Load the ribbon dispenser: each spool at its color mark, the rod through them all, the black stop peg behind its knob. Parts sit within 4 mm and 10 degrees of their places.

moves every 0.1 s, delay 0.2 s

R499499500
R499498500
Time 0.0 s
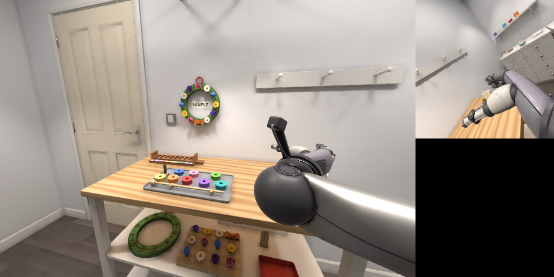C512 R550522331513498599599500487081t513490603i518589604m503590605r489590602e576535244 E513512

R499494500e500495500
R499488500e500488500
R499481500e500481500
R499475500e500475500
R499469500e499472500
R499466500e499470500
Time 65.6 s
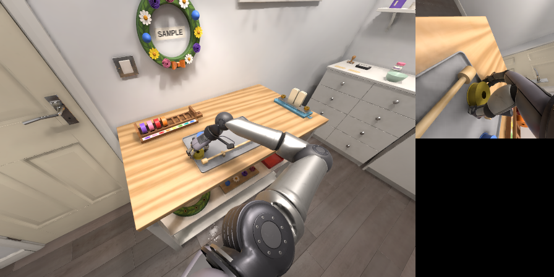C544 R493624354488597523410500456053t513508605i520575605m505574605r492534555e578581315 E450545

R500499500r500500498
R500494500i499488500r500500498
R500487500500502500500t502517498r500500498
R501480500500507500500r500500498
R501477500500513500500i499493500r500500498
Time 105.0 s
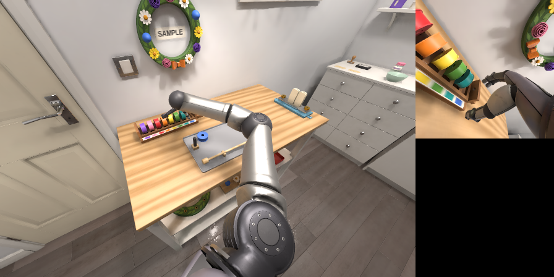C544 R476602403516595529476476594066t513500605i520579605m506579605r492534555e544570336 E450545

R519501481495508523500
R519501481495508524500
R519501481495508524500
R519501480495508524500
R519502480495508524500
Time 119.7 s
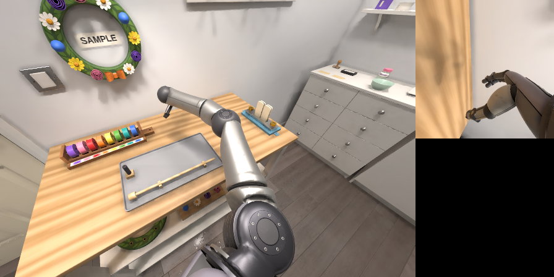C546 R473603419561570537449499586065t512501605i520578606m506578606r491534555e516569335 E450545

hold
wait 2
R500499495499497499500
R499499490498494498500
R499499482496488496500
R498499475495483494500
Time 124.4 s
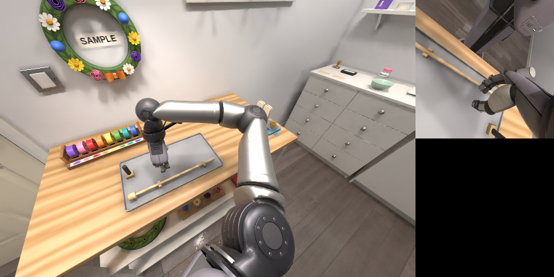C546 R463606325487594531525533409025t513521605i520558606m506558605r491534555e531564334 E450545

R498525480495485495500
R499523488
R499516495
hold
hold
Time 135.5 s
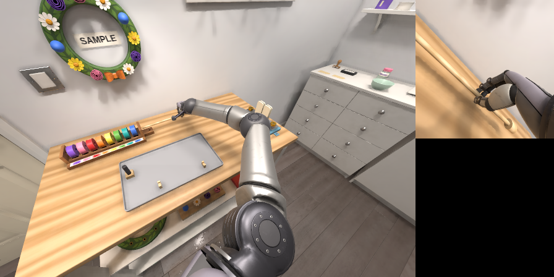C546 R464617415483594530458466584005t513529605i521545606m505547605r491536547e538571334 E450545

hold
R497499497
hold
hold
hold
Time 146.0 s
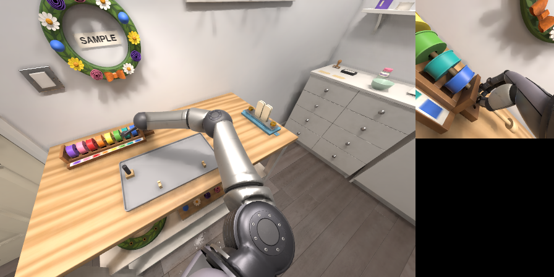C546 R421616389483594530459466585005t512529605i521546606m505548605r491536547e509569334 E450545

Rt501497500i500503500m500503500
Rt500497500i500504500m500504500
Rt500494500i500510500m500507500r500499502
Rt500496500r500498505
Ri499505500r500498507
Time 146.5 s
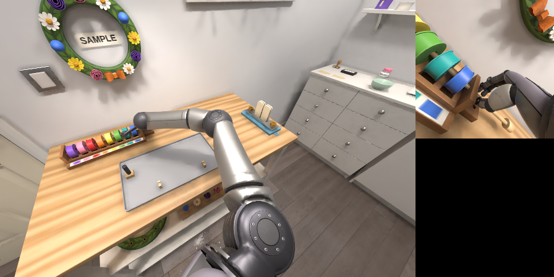C546 R421616389483594530459466585015t513524605i521552606m505553605r491536547e509569334 E450545

hold
Rr500500504
Ri500500499
Rt500501500i500499499m500499500
R504499501500499500500t500493500i500508500m500508500
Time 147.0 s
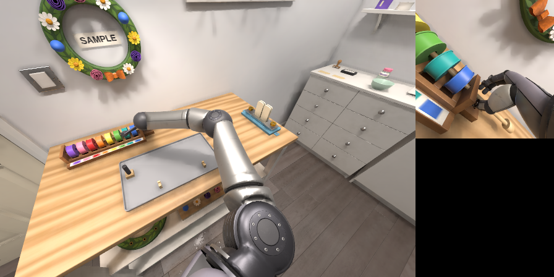C546 R421616389483594530459466585022t513522605i520556605m505556605r491534555e509569334 E450545

R509499503499498502500t500491500i500509500m500509500
R519500510498496504500i500508500e525506504
R530501516496495507500
R540502522495493509500
R546502525495492510500
R548502526495492511500
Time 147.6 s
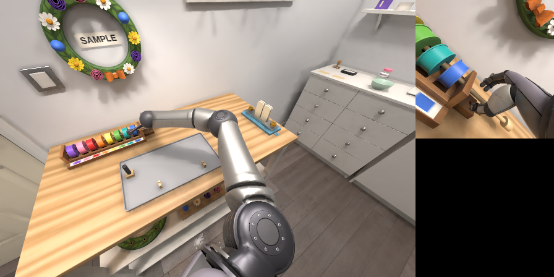C546 R428617393477594526457466584040t513513605i520565605m505565605r491534555e519570335 E450545

R547502526494492511500
R541502523495493510500
R533501519496494508500
R522500512
R512499506499498503500
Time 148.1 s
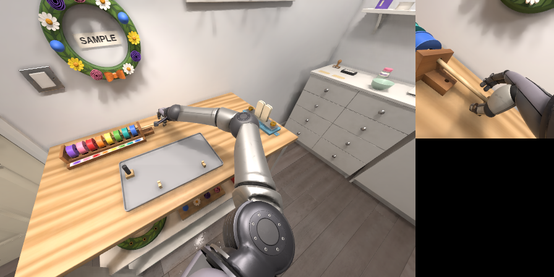C546 R443618402463591517453466582040t513513605i520565605m505565605r491534555e533572335 E450545

R505499502
Rt500503500i500499500m500499500
Rt500511500i500491500m500490500
Rt500513500i500488500m500488500
Rt500503500i500498500m500499500
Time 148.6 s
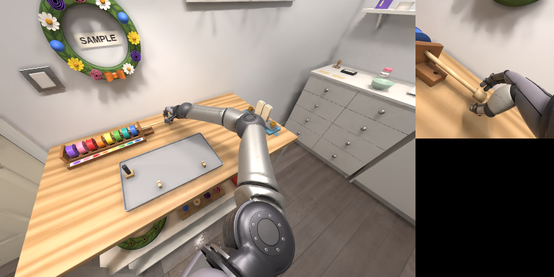C546 R448618404459590514452466581038t513514605i520565605m505565605r491534555e535572334 E450545

Rt500507498i499497499m500497499r500500499
Rt501511497i499496499m500496498r500500497
Rt501513497i499493499m500493498
Rt501510497
Rr500500498
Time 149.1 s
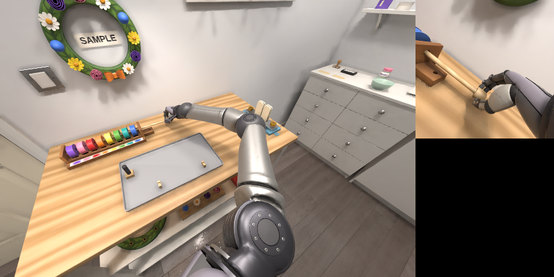C546 R448618404459590514452466581019t513525604i520557605m506557605r491534553e535572334 E450545

Rr500500498
Rr500500498
Rr500501498
hold
Rr500501498
hold
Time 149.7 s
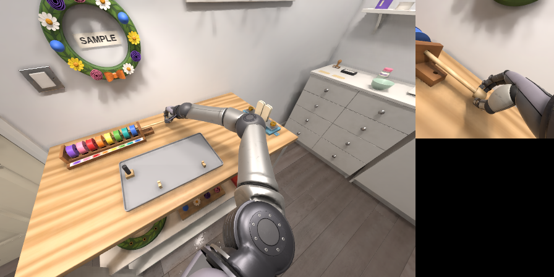C546 R448618404459590514452466581019t513525604i520557605m506556605r491535548e535572334 E450545

hold
R499498498500500499500r500501499
R497496497501500498500
R495495496
R494496495
R493497495501500499500
R493498495
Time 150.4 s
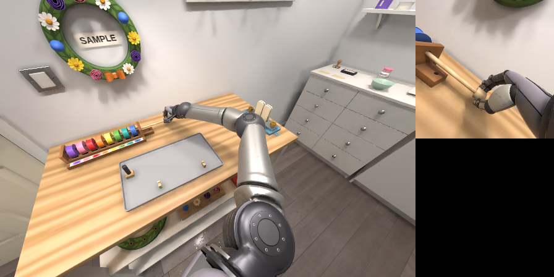C546 R446617403461591515452466581019t513525604i520557605m506556605r491536547e535572334 E450545

R493498495
R493499495
R493499494
R493499494
R493499494
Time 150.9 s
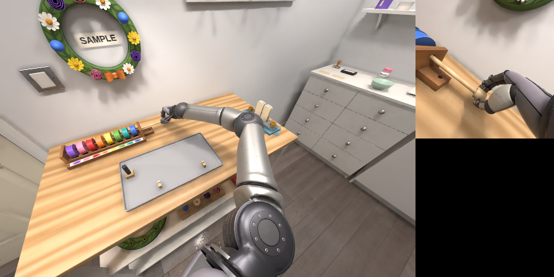C546 R444617402461591515451466580019t513525604i520557605m506556605r491536547e533572335 E450545

R493499495
R493499495
R493499495
R493499494
R493499494
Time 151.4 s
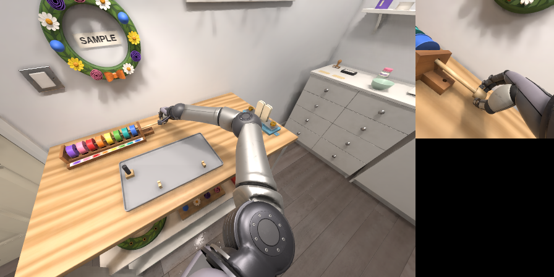C546 R441617400461591515451466580019t513525604i520557605m506556605r491536547e532572335 E450545

R493499494
R493499495
R493499495
R493499495
R493499495
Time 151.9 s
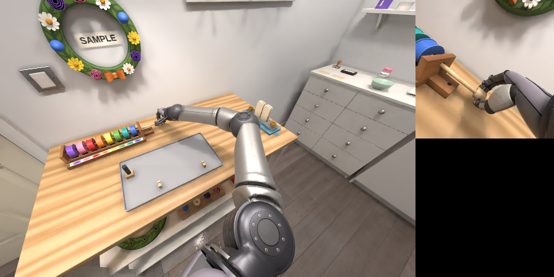C546 R438617399461591515451466580019t513525604i520557605m506556605r491536547e530571335 E450545

R493499494
R493499494
R493499494
R493499495t500509498i500494498
R493499495
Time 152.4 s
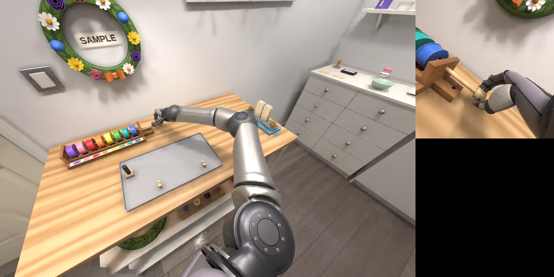C546 R436617397461591515451466580019t513525604i520557605m506556605r491536547e529571335 E450545

R493499495
R493499495
R493499494
R493499494
R493499494
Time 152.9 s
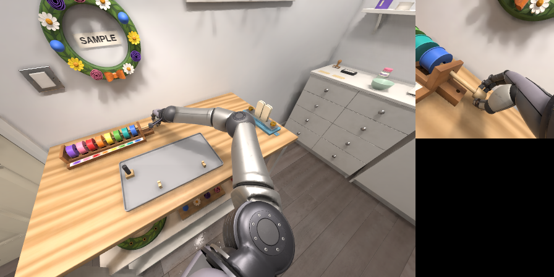C546 R433617395461591515451466580019t513524604i520556605m506556605r491536547e527571335 E450545

R493499495
R493499495
R493499495
R493499495
R493499494
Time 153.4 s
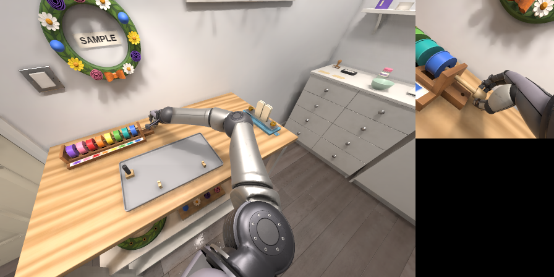C546 R430617394462591516451466580019t513524604i520556605m506556605r491536547e525571335 E450545

R493499494
R493499494e498505500
R493499495e497504500
R494499495
R494499495
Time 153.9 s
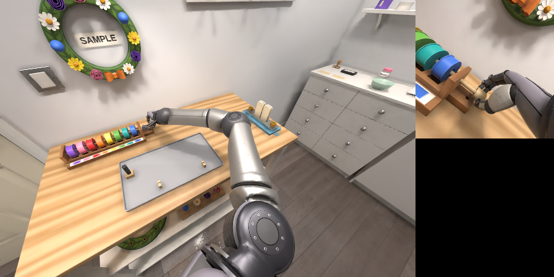C546 R428617392461591515451466580019t513524604i520556605m506556605r491536547e524572336 E450545

R493499495
R493499494
R493499495t501511497
R493499495
R493499495
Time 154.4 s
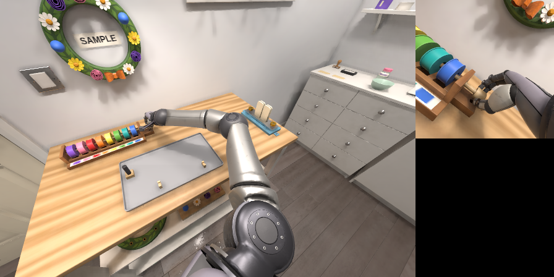C546 R425617391461591515451466580019t513524604i520556605m506556605r491536547e522572336 E450545

R493499494
R493499494
R493499494
R493499495
R493499495
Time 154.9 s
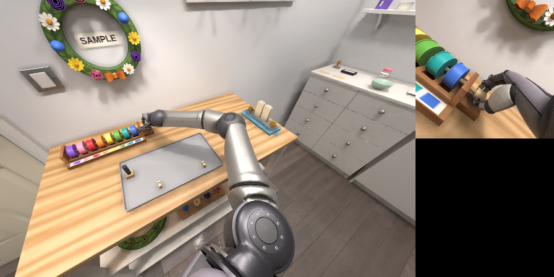C546 R423617389461591515451466580019t513524604i520556605m506556605r491536547e520572335 E450545

R493498495
R493498494
R494499495
R496499496
hold
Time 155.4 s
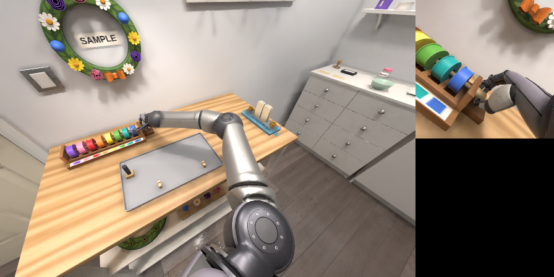C546 R420617388462591516452466581019t513524604i520556605m506556605r491536547e518572335 E450545

hold
Rt501509498i499496499m499497499
Rt501503500i500499500m500499500
Rt500499500i500501500m500501500
Rt500498500i500502500m501502500
Rt500497500i500504500m500503500
Rt500497500i501505500m500504500
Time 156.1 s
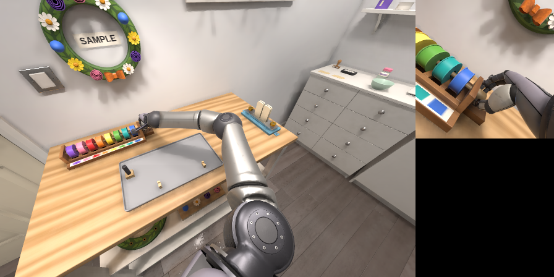C546 R420617388462591516452466581021t512523605i520556605m505557605r491536547e517572335 E450545

hold
Ri501505501
Ri501505501
Ri501505501
R499498498i502505501
R500493499
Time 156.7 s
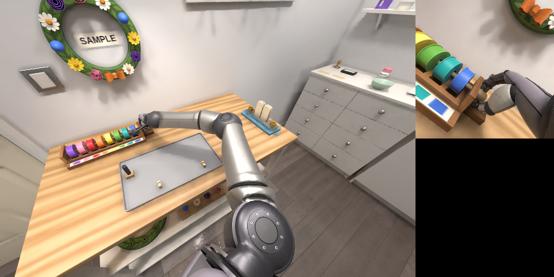C546 R420617387462591516452466581028t512519605i519559605m506561605r491536547e517572335 E450545

R501486498i502505501
R503474491498499501500
R506464480495499502500i501503500
R507462462491498504500
R507468447487498504500t501498500i500498500r500499503
